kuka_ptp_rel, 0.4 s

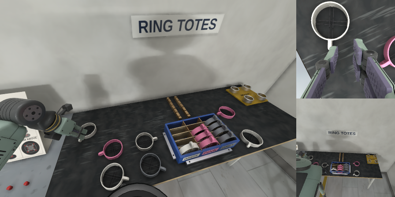R joints -102 88 71 124 80 87 0, 587 223 100, 31 -15 -94, -39 -92 1, 26. Torso joints 607. Base. Head -13 40. Camera 239 -19 547, 75 -17 -64, -22 -97 0

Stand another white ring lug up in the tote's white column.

PTP_REL {A1 -4.93, A2 -8.20, A3 2.88, A4 -2.16, A5 3.90, A6 -5.86, A7 11.29}
